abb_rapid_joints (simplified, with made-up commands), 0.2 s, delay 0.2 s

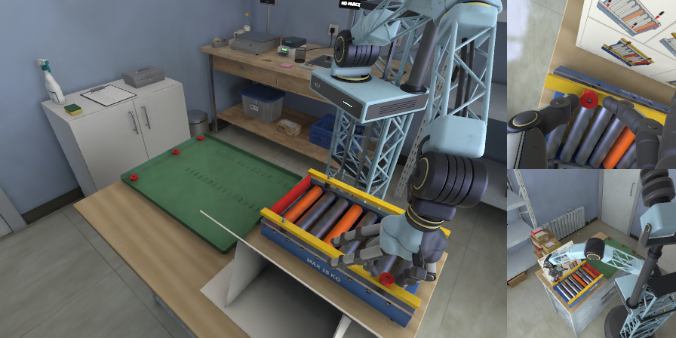R joints -75 54 -20 79 16 51 96, 441 692 138, 5 -5 -100, 72 -69 7, 34, tips 0 -30 176, 30 121 160, 0 27 178, -30 124 157. Torso joints 625. Base. Camera 860 931 715, -30 -74 -60, -93 38 0
MoveAbsJ [-74.6,53.8,-19.9,79.3,15.7,50.6,95.5], v10, fine, tool0;
g_MoveTo 34.1;
Set_thumb [0.0,-30.2,176.0];
Set_index [30.3,121.1,160.2];
Set_middle [0.0,27.2,178.1];
Set_ring [-30.3,124.2,157.1];
Set_torso [625.3];
Set_base [0.0,0.0,0.0];

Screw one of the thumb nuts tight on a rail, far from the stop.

MoveAbsJ [-68.1,50.9,-9.1,81.7,5.0,46.4,58.5], v300, fine, tool0;
g_MoveTo 34.7;
Set_index [30.3,125.8,156.5];
Set_middle [0.0,26.9,178.0];
Set_base [-0.1,0.1,0.0];
